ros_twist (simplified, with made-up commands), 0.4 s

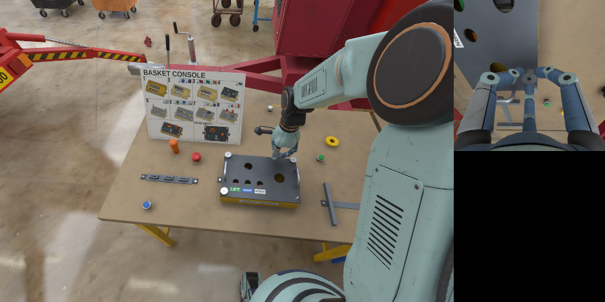R 457 64 109, -3 -1 -100, 84 -54 -2, 19, tips 0 -17 146, 16 9 146, -15 9 146. Base. Camera 41 217 701, 57 5 -82, 10 -100 0

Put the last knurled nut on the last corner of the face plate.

twist: {linear: {x: -0.161, y: -0.070, z: 0.061}, angular: {x: 0.01, y: 0.00, z: 1.31}}
gripper: {position: 0.004}
thumb: {thumb_x: 0.000, thumb_y: 0.000, thumb_z: 0.000}
index: {index_x: 0.000, index_y: 0.000, index_z: 0.000}
middle: {middle_x: 0.000, middle_y: 0.000, middle_z: 0.000}
cmd_vel: {linear: {x: 0.000, y: 0.000}, angular: {z: 0.000}}
